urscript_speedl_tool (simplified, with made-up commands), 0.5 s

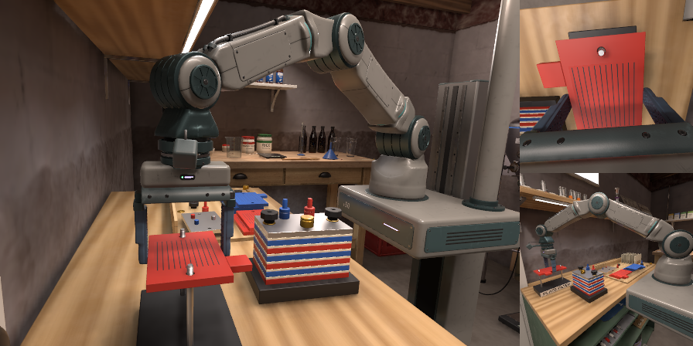R -95 186 430, 0 100 0, -96 0 -30, 99. Base. Camera 1180, 1 17 99, 100 -4 0

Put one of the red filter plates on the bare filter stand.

speedl(in_tool([0.000, -0.001, 0.043, 0.00, 0.00, 0.00]), a=5)
rq_move(56)
set_base([0.000, 0.000, 0.000])
